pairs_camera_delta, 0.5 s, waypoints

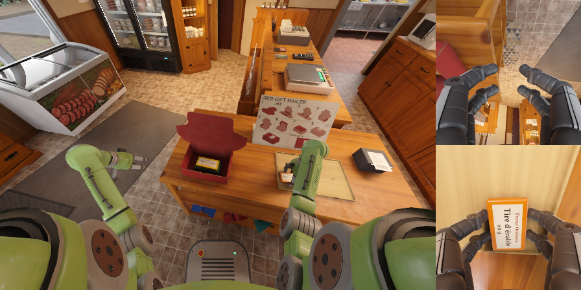R 389 175 780, -1 62 78, -7 78 -62, 51, tips 18 -34 146, 18 33 146, -18 33 146, -18 -34 146. L -380 82 700, 15 17 97, -97 -15 18, 30, tips 18 23 147, 18 -23 147, -18 -23 147, -18 23 147. Base. Head 0 52. Camera 1600, 0 -62 -79

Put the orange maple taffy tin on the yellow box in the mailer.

R: position x=-37 y=-43 z=-54 rotation rx=+1.1 ry=+0.7 rz=+0.8 grip=-15 thumb thumb_x=+0 thumb_y=+8 thumb_z=-2 index index_x=+0 index_y=-12 index_z=-2 middle middle_x=+0 middle_y=-12 middle_z=-2 ring ring_x=+0 ring_y=+13 ring_z=-2 | L: position x=+1 y=-1 z=+0 grip=-1 thumb thumb_x=+0 thumb_y=+0 thumb_z=+0 index index_x=+0 index_y=-1 index_z=+0 middle middle_x=+0 middle_y=+0 middle_z=+0 ring ring_x=+0 ring_y=+1 ring_z=+0 | base forward=+0 left=+0 turn_left=+0.0
